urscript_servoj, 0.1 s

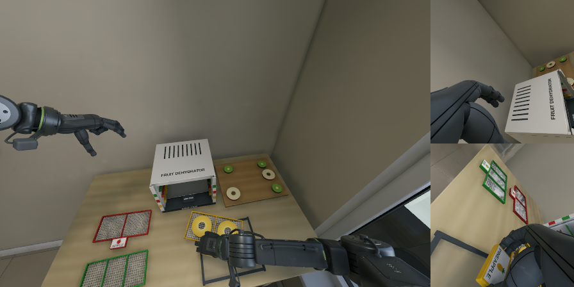R joints 30 36 -85 123 15 -56 11, 294 10 70, 20 -6 -98, 24 97 -1, 52, tips 13 7 105, 20 71 106, 6 71 106, -9 36 47, -18 35 42. L joints 92 83 -79 111 111 -56 -21, 482 297 422, 14 -15 -98, -68 70 -21, 77, tips 13 6 104, 20 -84 105, 5 -84 105, -8 -33 55, -18 -33 50. Torso joints 921. Base. Camera 137 -2 718, 74 -3 -67, -4 -100 0
servoj([0.5273, 0.6221, -1.4863, 2.1488, 0.2587, -0.9783, 0.1860]) # right
rq_move(90) # right
set_thumb([0.013, 0.007, 0.105]) # right
set_index([0.020, 0.071, 0.106]) # right
set_middle([0.006, 0.071, 0.106]) # right
set_ring([-0.009, 0.036, 0.047]) # right
set_little([-0.018, 0.035, 0.042]) # right
servoj([1.6080, 1.4494, -1.3703, 1.9423, 1.9389, -0.9731, -0.3582]) # left
rq_move(12) # left
set_thumb([0.013, 0.006, 0.104]) # left
set_index([0.020, -0.084, 0.105]) # left
set_middle([0.005, -0.084, 0.105]) # left
set_ring([-0.008, -0.033, 0.055]) # left
set_little([-0.018, -0.033, 0.050]) # left
set_torso([0.921])
set_base([0.000, 0.000, 0.0000])

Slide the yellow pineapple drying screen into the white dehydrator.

servoj([0.6818, 0.5010, -1.5607, 2.0306, 0.4758, -0.9049, 0.0055]) # right
rq_move(138) # right
set_thumb([0.014, 0.039, 0.098]) # right
set_index([0.019, 0.054, 0.104]) # right
set_middle([0.005, 0.053, 0.101]) # right
set_little([-0.018, 0.034, 0.043]) # right
servoj([1.6077, 1.4504, -1.3704, 1.9428, 1.9403, -0.9725, -0.3592]) # left
set_ring([-0.008, -0.034, 0.055]) # left
